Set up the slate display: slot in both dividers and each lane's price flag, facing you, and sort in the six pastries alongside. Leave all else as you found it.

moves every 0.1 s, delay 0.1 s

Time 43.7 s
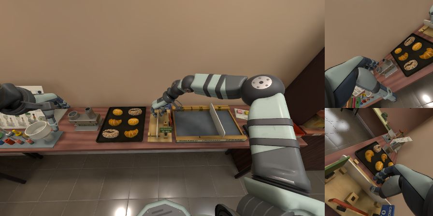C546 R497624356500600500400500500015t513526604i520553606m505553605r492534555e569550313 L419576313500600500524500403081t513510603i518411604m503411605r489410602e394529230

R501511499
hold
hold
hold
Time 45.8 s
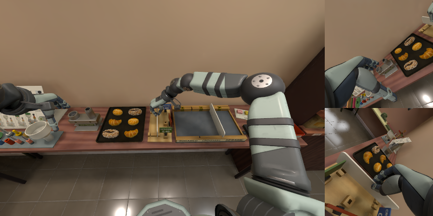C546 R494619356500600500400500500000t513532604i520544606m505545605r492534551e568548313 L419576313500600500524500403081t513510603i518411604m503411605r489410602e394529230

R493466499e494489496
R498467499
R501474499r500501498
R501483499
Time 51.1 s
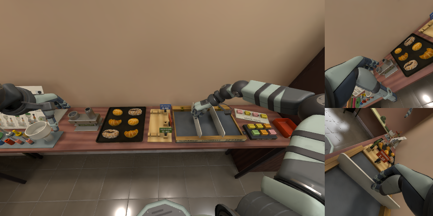C546 R550626357494600501400494501000t513532604i520544606m505545605r492536547e601553298 L419576313500600500524500403081t513510603i518411604m503411605r489410602e394530230

R500499499
hold
hold
hold
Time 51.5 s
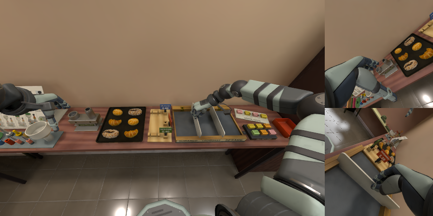C546 R550626357494600501400494501000t513532605i520544606m505545606r492537546e601553298 L419576313500600500524500403081t513510603i518411604m503411605r489410602e394530230

hold
R499499499
hold
hold
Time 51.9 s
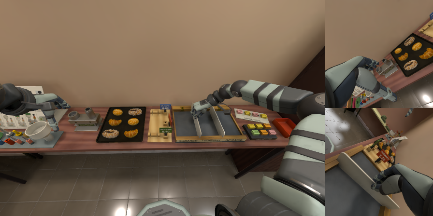C546 R549626357494600501400494501000t513532605i520544606m505545606r492537546e601553298 L419576313500600500524500403081t513510603i518411604m503411605r489410602e394530230

hold
R500503499499500500500
R499506500498500500500t501506498i499496499m500498499
R499505500t500502499i500499499m500499499
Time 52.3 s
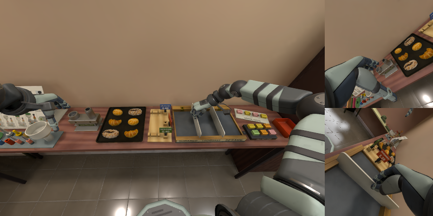C546 R549627357494600501400494501000t513532605i520544606m505545606r492537546e600553298 L419576313500600500524500403081t513510603i518411604m503410605r489410602e394530230

Rt500499500i500501500m500501500
R500500499500500500500
Rt500499500i500501500m500501500
Ri500501500m500501500
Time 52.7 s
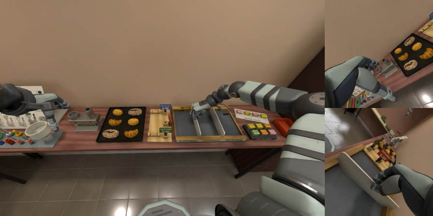C546 R549628357494600499400494501003t513530605i520545606m505546606r492537546e600554300 L419576313500600500524500403081t513510603i518411604m503410605r489410602e394530230

Rt501497500i500503500m500503500
Rt500493500i500508500m500507500r500499502
Rt500495500r500498505
Rt499498500r500498506
Rr500498505
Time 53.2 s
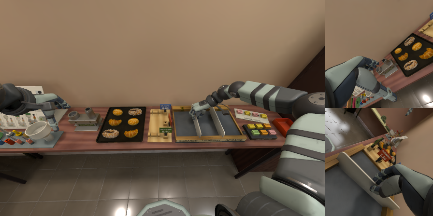C546 R549629357494600499400494501014t513525605i520551606m505552605r492535549e600554299 L419576313500600500524500403081t513510603i518411604m503410605r489410602e394530230

Rr500499504
hold
Rr500500502
hold
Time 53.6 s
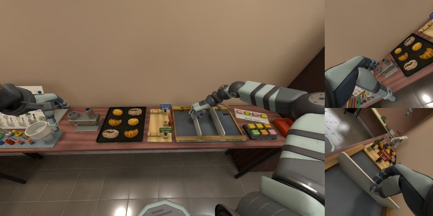C546 R549629357494600499400494501015t512526605i520553606m505553606r492533554e600554299 L419576313500600500524500403081t513510603i518411604m503410605r489410602e394530230

hold
hold
hold
hold
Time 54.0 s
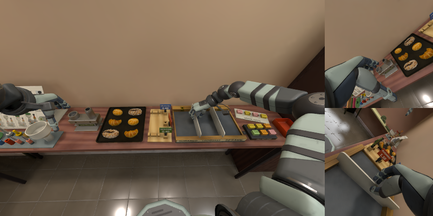C546 R549628357494600499400494501015t512526605i520553606m505553606r492533555e600554299 L419576313500600500524500403081t513510603i518411604m503411605r489410602e394530230

hold
hold
hold
R500491499
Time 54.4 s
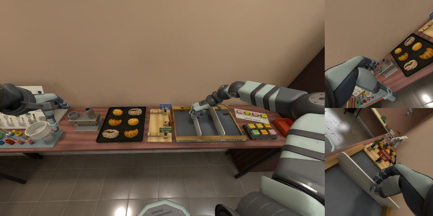C546 R549628357494600499400494501015t512526605i520553606m505553606r492533555e600554299 L419576313500600500524500403081t513510603i518411604m503411605r489410602e394530230

R500481499
R500472499
R497467498500499500500
R482471496500497500500
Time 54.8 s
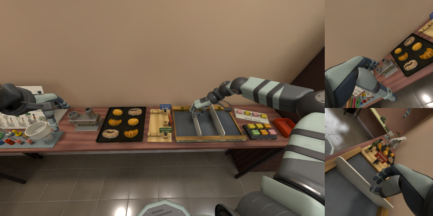C546 R549622357494600500400494501015t512526605i520553606m505553606r492533555e600551298 L419576313500600500524500403081t513510603i518411604m503411605r489410602e394530230

R464478494500494499500
R450489492500492498500e477493514
R445497491501491498500e474497517
R445501490501491498500e471498518
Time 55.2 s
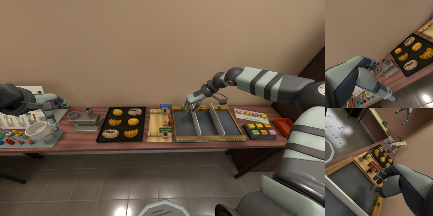C546 R536612355496600499400496494015t512526605i520553606m505553606r492533555e594546300 L419576313500600500524500403081t513510603i518411604m503411605r489410602e394530231

R449501490501492498500
R462501493501494499500
R476500495501496499500
R489499497
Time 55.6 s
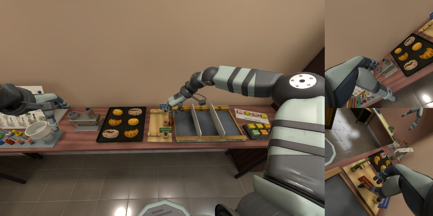C546 R516613352499600500402499482015t512526605i520553606m505553606r492534555e582544306 L419576313500600500524500403081t513510603i518411604m503411605r489410602e394530230

hold
R501500499
hold
hold
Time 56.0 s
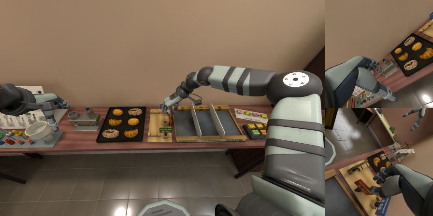C546 R513613351500600501402500480015t512526605i520553606m505553606r492534555e580544307 L419576313500600500524500403081t513510603i518411604m503410605r489410602e394530230

hold
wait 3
R502508500
R502515500
R502517500
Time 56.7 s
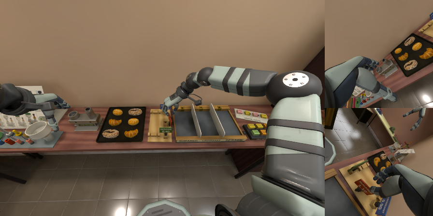C546 R513615351500600501402500480015t512526605i520553606m505553606r492534555e580545307 L419576313500600500524500403081t513510603i518411604m503411605r489410602e394530230

R501515499
R500513499
R500510499
R501506499
